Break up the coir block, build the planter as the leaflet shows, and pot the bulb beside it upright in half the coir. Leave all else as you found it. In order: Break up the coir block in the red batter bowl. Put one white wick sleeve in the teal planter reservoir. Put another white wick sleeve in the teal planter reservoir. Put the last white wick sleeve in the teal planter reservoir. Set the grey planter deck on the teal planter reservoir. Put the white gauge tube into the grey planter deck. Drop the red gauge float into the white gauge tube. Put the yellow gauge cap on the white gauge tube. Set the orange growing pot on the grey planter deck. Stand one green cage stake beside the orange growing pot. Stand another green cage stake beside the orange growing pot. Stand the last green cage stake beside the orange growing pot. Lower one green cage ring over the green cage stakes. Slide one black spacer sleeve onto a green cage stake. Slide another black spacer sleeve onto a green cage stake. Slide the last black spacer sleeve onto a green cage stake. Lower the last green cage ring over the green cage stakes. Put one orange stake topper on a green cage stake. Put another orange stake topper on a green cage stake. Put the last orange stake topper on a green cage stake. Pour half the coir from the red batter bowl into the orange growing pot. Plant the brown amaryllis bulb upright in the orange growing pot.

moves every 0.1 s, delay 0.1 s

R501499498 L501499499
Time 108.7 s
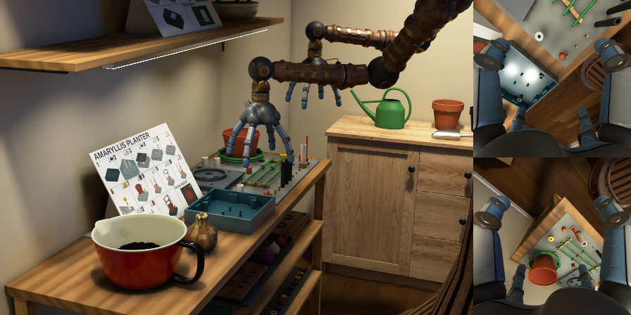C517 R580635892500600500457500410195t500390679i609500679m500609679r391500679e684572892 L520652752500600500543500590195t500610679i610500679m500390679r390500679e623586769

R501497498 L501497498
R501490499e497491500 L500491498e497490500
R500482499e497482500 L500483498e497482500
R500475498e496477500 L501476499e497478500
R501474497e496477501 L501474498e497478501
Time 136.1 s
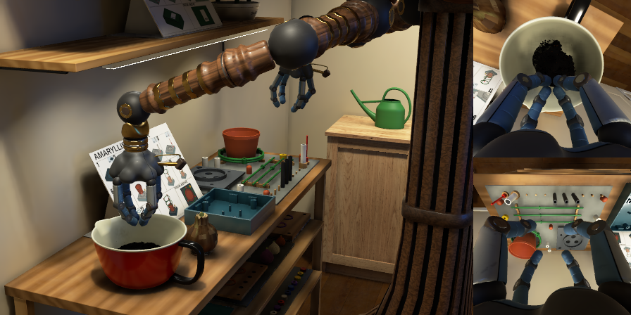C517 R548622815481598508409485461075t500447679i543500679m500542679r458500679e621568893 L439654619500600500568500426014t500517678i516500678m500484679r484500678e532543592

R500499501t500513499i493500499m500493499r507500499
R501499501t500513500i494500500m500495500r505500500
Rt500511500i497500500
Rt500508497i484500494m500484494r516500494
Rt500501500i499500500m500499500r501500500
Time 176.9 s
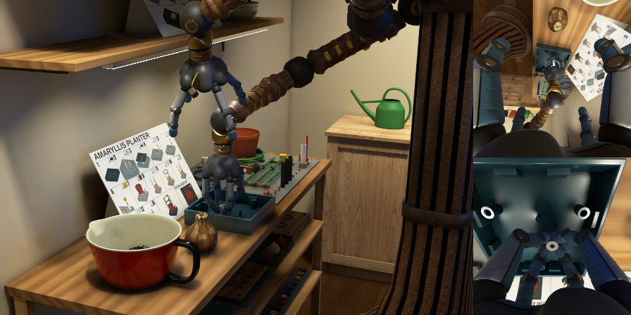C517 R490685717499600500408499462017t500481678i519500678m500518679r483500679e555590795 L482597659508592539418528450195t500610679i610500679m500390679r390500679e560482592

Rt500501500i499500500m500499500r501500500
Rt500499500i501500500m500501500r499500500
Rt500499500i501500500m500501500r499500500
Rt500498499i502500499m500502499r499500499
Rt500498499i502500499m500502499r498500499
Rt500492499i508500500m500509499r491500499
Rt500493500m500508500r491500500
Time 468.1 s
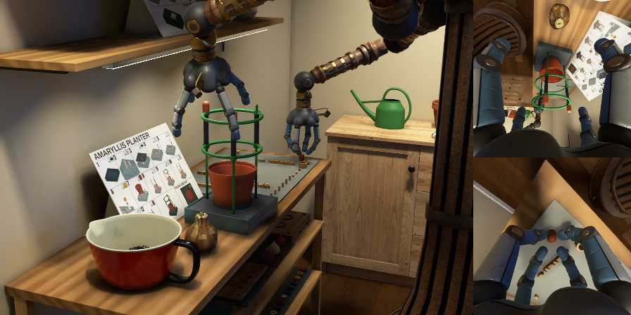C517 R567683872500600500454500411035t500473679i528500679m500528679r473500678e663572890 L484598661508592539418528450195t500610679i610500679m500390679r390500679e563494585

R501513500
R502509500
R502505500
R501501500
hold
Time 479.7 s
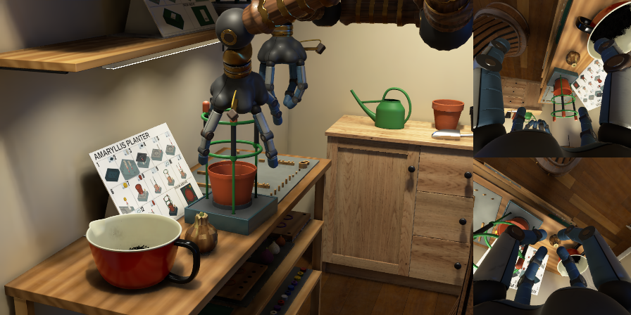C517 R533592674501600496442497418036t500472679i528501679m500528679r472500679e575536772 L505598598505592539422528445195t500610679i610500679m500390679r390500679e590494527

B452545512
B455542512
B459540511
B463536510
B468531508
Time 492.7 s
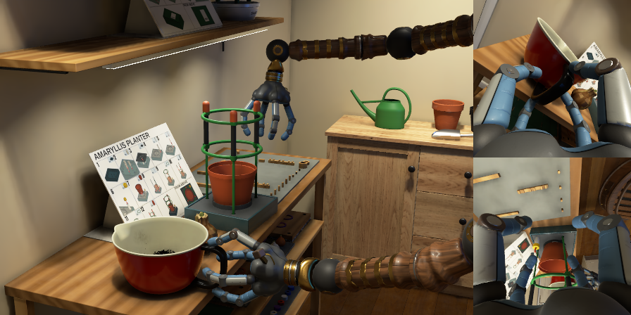C517 R526640775486597478523482404109t500435679i564500679m500564679r436500679e639563774 L488677599408508537492400503107t500557679i540500679m500431679r460500679e616619506

Li494500500r506500500
Li494500500r506500500
Li494500500r506500500
Li494500500r506500500
Li494500500r506500500
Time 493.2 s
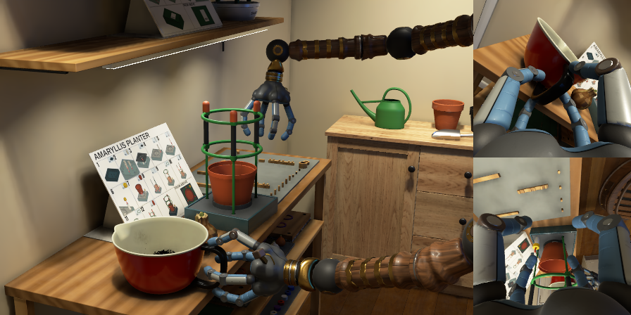C517 R526640775486597478523482404109t500435679i564500679m500564679r436500679e639563774 L488677599408508537492400503107t500557679i531500679m500431679r469500679e616619506

Li494500500r506500500
Li493500500r506500500
Li493500499r507500499
Li493500499r507500499
Li494500500r506500500
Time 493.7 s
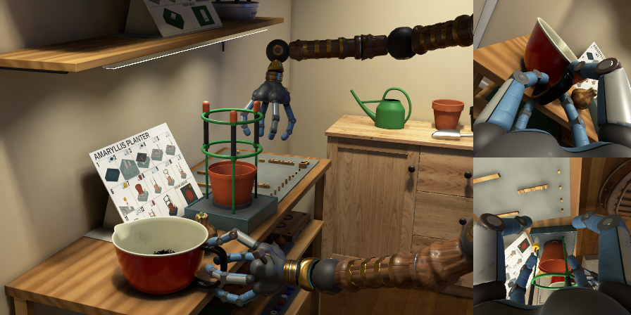C517 R526640775486597478523482404109t500435679i564500679m500564679r436500679e639563774 L488677599408508537492400503107t500557679i523500680m500431679r477500679e616619506

Li495500500r505500500
Li494500500r505500500
Li494500500r506500500
Li494500500r506500500
Li494500500r506500500
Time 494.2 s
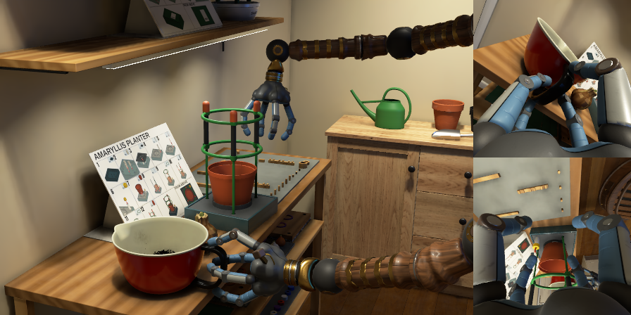C517 R526640775486597478523482404109t500435679i564500679m500564679r436500679e639563774 L488677599408508537492400503107t500557679i514500680m500431679r485500680e616619506

Li493500499r507500499
Lt500498499i497500498m500502499r503500498
Lt500481495i477500484m500526495r523500484
Lt500465487i460500464m500549484r540500464
Lt500455479i451500447m500563472r549500447
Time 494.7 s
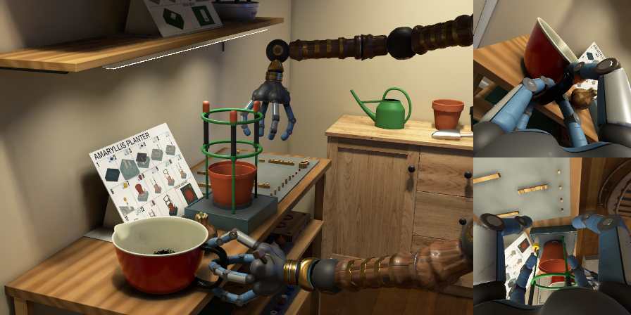C517 R526640775486597478523482404109t500435679i564500679m500564679r436500679e639563774 L488677599408508537492400503102t500555679i507500677m500434678r493500677e616619506

Li452500448r548500449
Li451500449m500563472r549500449
hold
Lt500457479
L501499500
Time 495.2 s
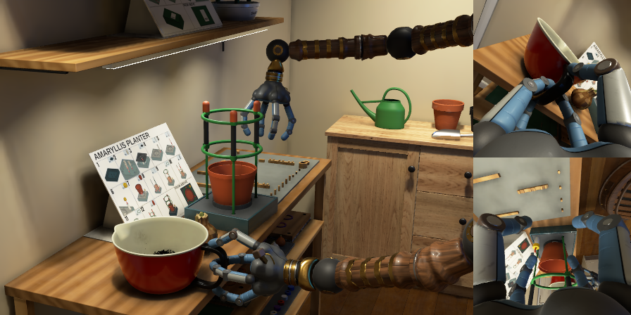C517 R526640775486597478523482404109t500435679i564500679m500564679r436500679e639563774 L488677599408508537492400503099t500553678i506500676m500434678r494500676e616619506

L501496500
L501493500
L501490499
L502487499501500502500
L503483499502500505500
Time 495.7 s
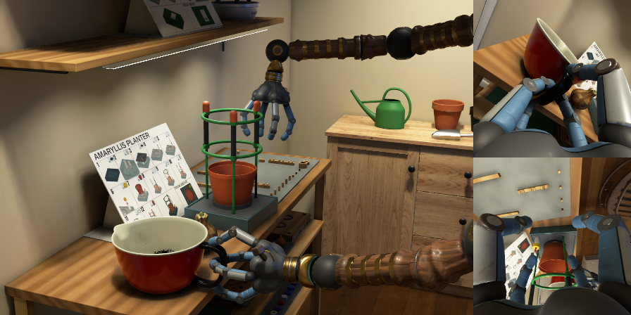C517 R526640775486597478523482404109t500435679i564500679m500564679r436500679e639563774 L488676599408510538491400504099t500552678i506500676m500434678r494500676e616619505

L503479500503500507500
L503477499503500509500t500461481
L503478499504500510500
L503486500
L501492500503499508500
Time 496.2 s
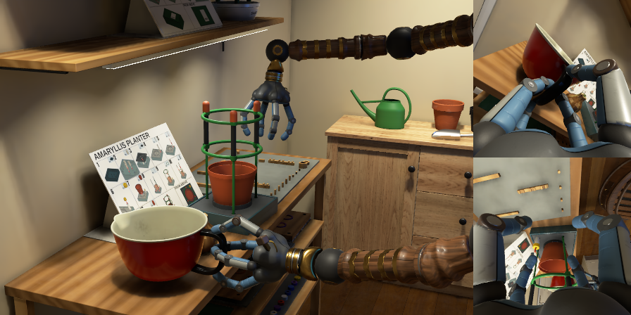C517 R526640774486597478523482404109t500435679i564500679m500564679r436500679e639563774 L490666598408503538497400501097t500549677i506500677m500433678r494500676e618617502

L500496499503499508500
L501496500
L501496500502500506500
hold
hold
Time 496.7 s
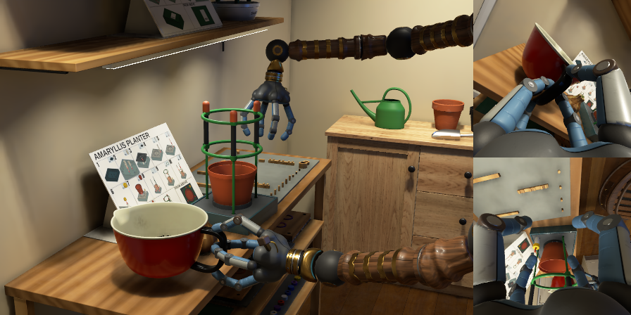C517 R526640774486597478523482404109t500435679i564500679m500564679r436500679e639563774 L489665598408500538500400500097t500549677i506500677m500433678r494500676e617617502

L501496499502499506500
hold
R502498500 L501495500503500506500
R502495500e495494497 L501493500e497497503
R502490500e495489497 L501488500e498492504
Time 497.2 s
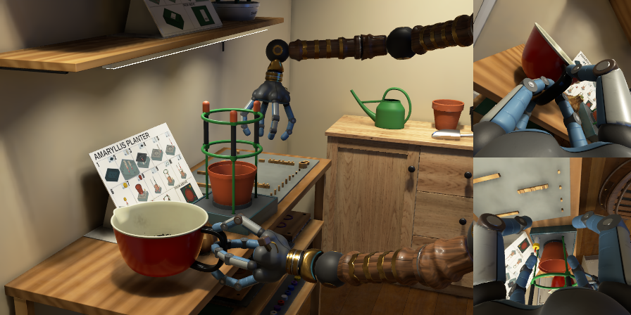C517 R526640774486597478523482404109t500435679i564500679m500564679r436500679e639563775 L489665598408498538501400499097t500549677i506500677m500433678r494500676e617617502

R502485499e494486496 L501483500502499506500e496487504
R502482499e494484496 L501479500e495483503
R502479500e494481497 L500476500e496481502
R502476500e495480497 L500474500e497481501
R502478500e495482497 L501476500e497482502
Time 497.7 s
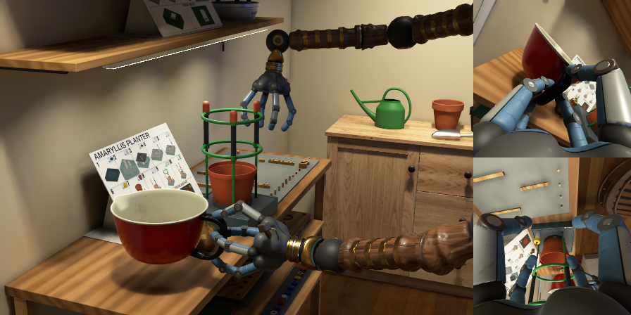C517 R526630774486597478523482404109t500435679i564500679m500564679r436500679e639554775 L489656598408498538502400499097t500549677i506500677m500433678r494500676e618610502

R502480500e494483496 L501478500e496482502
R502482500e494483496 L500480500e495482503
R502481500e494483496 L500479500e495482503
R502481500e494483496 L501479500e496482503
R502482500e494483496 L501479499e496482503
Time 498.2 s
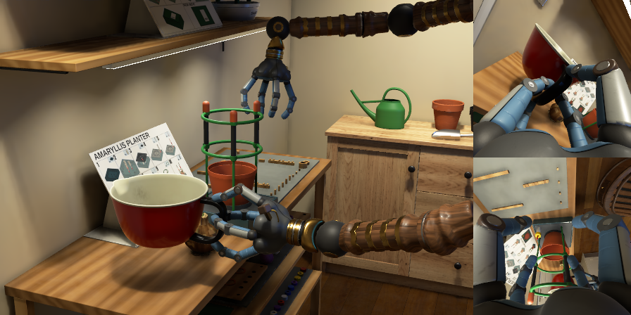C517 R526620775486597478523482404109t500435679i564500679m500564679r436500679e640544775 L489645598408498538502400499097t500549677i506500677m500433678r494500676e618600502

R502482500e494483496 L501479500e496482503
R502481500e494483496 L501479500e496482503
R502482499e494483496 L500480500e495482504
R502482499e494483496 L500480500e495482503
R502481500e494483496 L501478500e496482503
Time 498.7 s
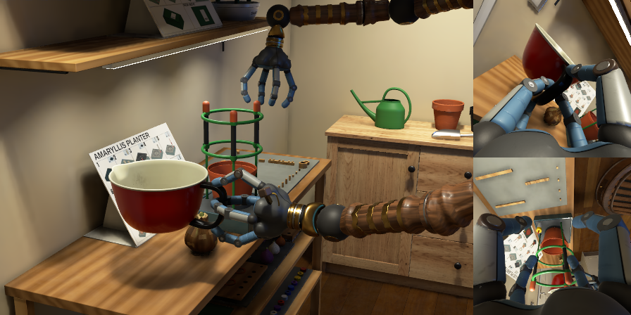C517 R526611774486597478523482404109t500435679i564500679m500564679r436500679e640534775 L489637598408498538502400499097t500549677i506500677m500433678r494500676e618590502

R502480500e494482496 L501478500t500463482m501564472e496481503
R502480500e494481496 L501478500e495481503
R502481500e494482496 L501478500e496482503
R502481500e494482496 L501478500e496482503
R502481500e494482496 L501478500e495481503
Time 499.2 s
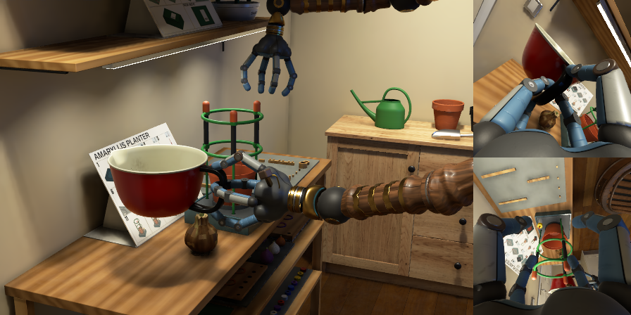C517 R526601775486597478523482404109t500435679i564500679m500564679r436500679e640524775 L490626598408498538502400499097t500549677i506500677m500433678r494500676e618580502

R502481500e494482496 L501479500e495481503
R502481499e494483496 L501479500e496482503
R502481499e494483496 L501479500e496483503
R503482500e494484496 L500480500e495483503
R503483500e494484496 L500481500e495483504
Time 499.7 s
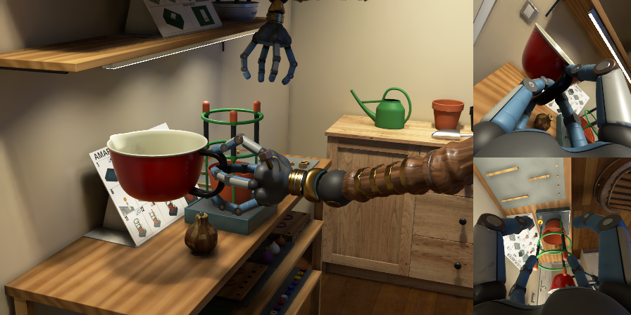C517 R525591774486597478523482404109t500435679i564500679m500564679r436500679e640514775 L490616598408498538502400499097t500549677i506500677m500433678r494500676e618570502

R502482500e494483496 L501480500e496482504
R502481500e494482496 L501478500e496481503
R502480500e494482496 L501477500e495481503
R502480500e494482496 L501477500e495481503
R502481500e494482496 L501478500e496481503
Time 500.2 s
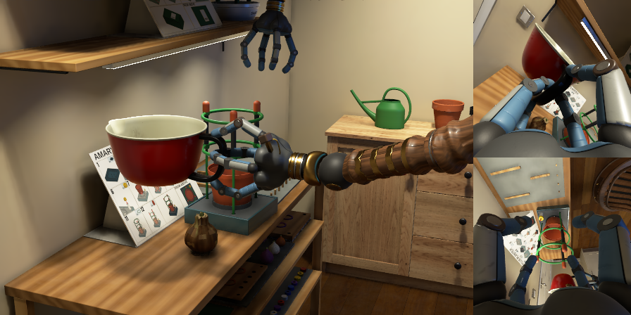C517 R526581774486597478523482404109t500435679i564500679m500564679r436500679e640504775 L489607598408498538502400499097t500549677i506500677m500433678r494500676e618561502

R503482500e494483495 L501480500e495482504
R503484499e493484495 L501482500e495482505
R502489499e493486495 L501486500e494485505
R502494500e493492495 L501491500e494492505
Le495498504
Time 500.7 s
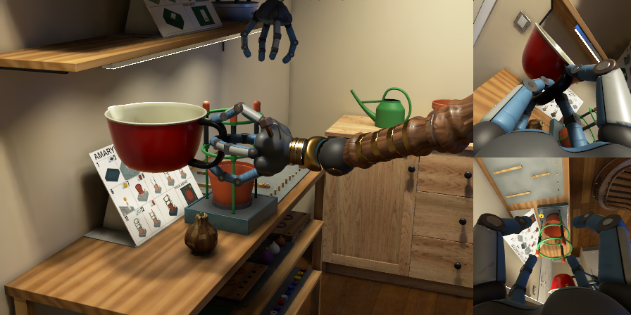C517 R526573774486597478523482404109t500435679i564500679m500564679r436500679e640495775 L489598598408498538502400499097t500549677i506500677m500433678r494500676e618551502

hold
hold
hold
hold
L505487511501502503500e495497500
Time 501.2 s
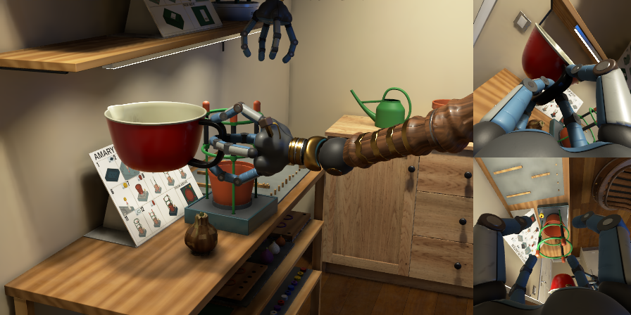C517 R526573775486597478523482404109t500435679i564500679m500564679r436500679e640495775 L489598598408498538502400499097t500549677i506500677m500433678r494500676e618551503

L508479523501506502500e493494497
L509476528501507501500e490493498
L510478529501507501500e487492498
L510476529501507501500e483489497
L510475528501506501500e478486496
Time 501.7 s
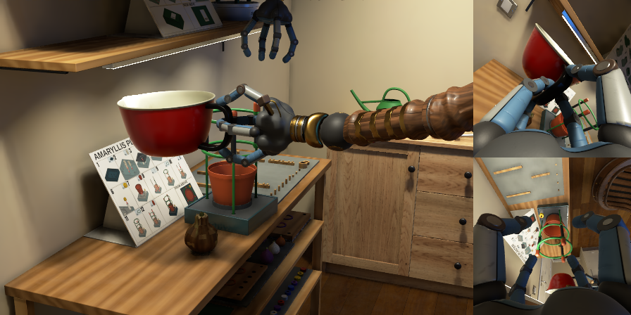C517 R526573775486597478523482404109t500435679i564500679m500564679r436500679e640494775 L494590611413506548494400501097t500549677i506500677m500433677r494500676e616548500

L511473529500506500500e472482497
L512472531500506500500e468480498
L514471532500506500500e466478502
L516471534500506499500e466478505
L517470534500505499500e466478509
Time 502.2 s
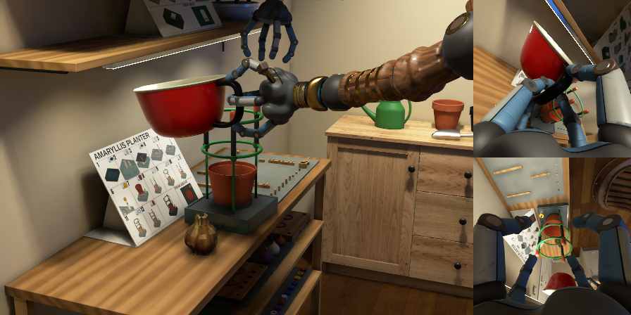C517 R525573774486597478523482404109t500435679i564500679m500564679r436500679e640494775 L500578628420517557484402508097t500549677i506500677m501433677r494500677e596532497

L518470534499504499500e467480512
L518471533499504498500e469480515
L519472532499503498500e469480518
L520472531498503498500e469480522
L521473531498502497500e470481525
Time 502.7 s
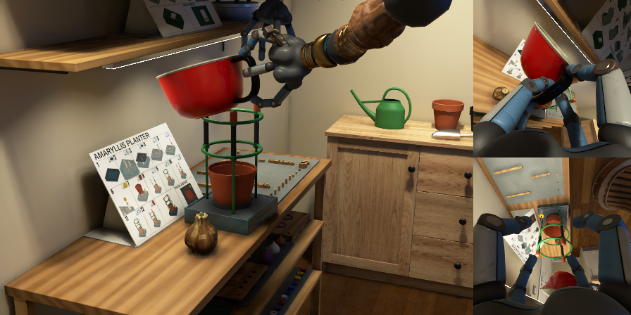C517 R526573775486597478523482404109t500435679i564500679m500564679r436500679e640494775 L509566645427530561474405516097t500549677i506500677m501433677r494500677e573512503

R502498499 L521473531498501497500i451500448m498564472e471482529
L522473531497501497500e473483532
L524474530496500496500e475485535
L525475529496499496500e476485539
L526475529497499496500e478485542
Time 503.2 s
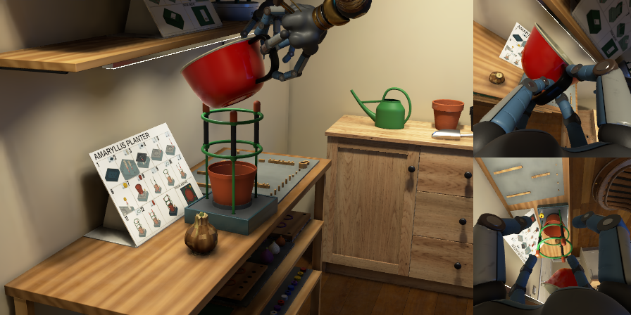C517 R526573775486597478523482404109t500435679i564500679m500564679r436500679e640494775 L522553664434549557460413529097t500549677i506500677m500433677r494500677e555496521

L526475529496498496500e479485545
L528477528496497495500e482488549
L529478528495496495500e484489553
L530479527495496494500e488489556
L530481526495495494500e491489556
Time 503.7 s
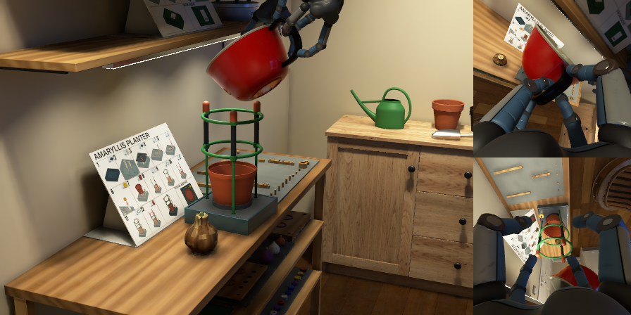C517 R526573775486597478523482404109t500435679i564500679m500564679r436500679e640494775 L537543680440566546446425538097t500549677i506500677m500433677r494500677e543485547

L530486524495493494500e494494555
L530492521495493494500
L527503515496492496500
L521512509498493498500m500565471
L509515504500495500500
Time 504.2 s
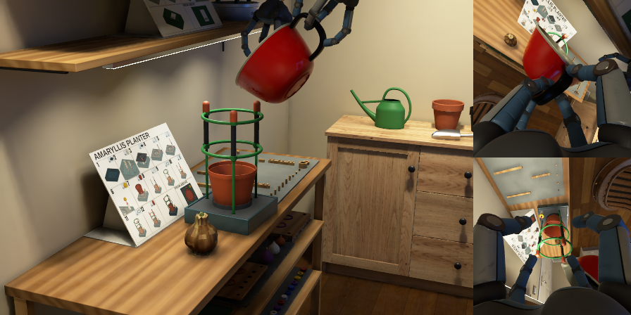C517 R526573775486597478523482404109t500435679i564500679m500564679r436500679e640494775 L552542691446579530431439538097t500549677i506500677m499433678r494500677e540482577

L497514501501498501500
L492513501
L491512500
L496505500501500502500
hold
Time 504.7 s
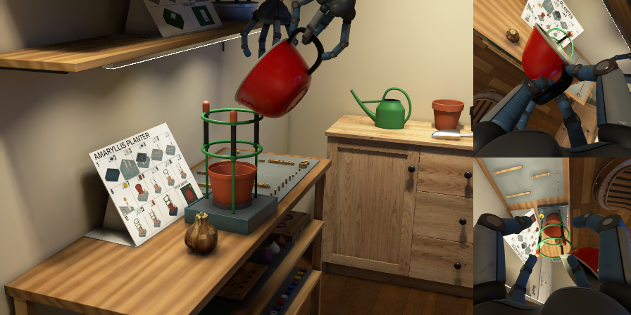C517 R525573775486597478523482404109t500435679i564500679m500564679r436500679e640494775 L549552693447580527428441536097t500549677i506500677m500433678r494500677e541488581

L503495499
L502495498502500502500
L502496497501500501500
L501496497
hold
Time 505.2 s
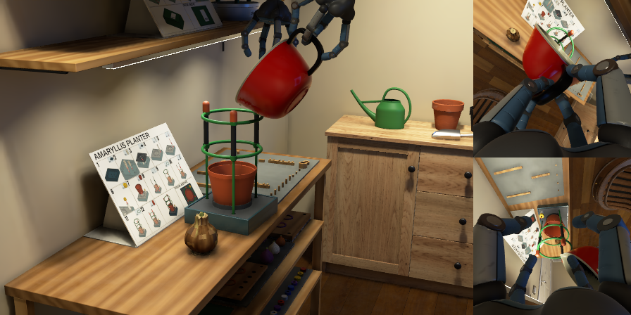C517 R526573775486597478523482404109t500435679i564500679m500564679r436500679e640494775 L550551694448581527428441537097t500549677i506500677m499433678r494500677e541488581

hold
hold
L503496498
hold
hold
